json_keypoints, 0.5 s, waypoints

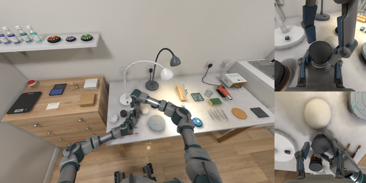R 586 -105 57, 1 0 -100, -99 -13 -1, 65. L 586 -103 21, 74 -56 -38, -60 -80 0, 54. Camera 117 -17 848, 65 -13 -75, -20 -98 0
{"right": {"points": [584.5, -104.9, 177.3, 627.8, -99.4, 57.7, 543.3, -110.1, 57.0]}, "left": {"points": [496.9, -36.3, 66.4, 563.2, -132.7, 20.9, 607.9, -73.8, 21.3]}}

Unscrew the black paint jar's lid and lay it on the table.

{"right": {"points": [585.0, -105.2, 177.1, 618.8, -131.7, 57.3, 553.1, -77.4, 57.0]}, "left": {"points": [496.8, -36.0, 65.9, 567.1, -127.0, 20.3, 603.7, -78.7, 20.5]}}
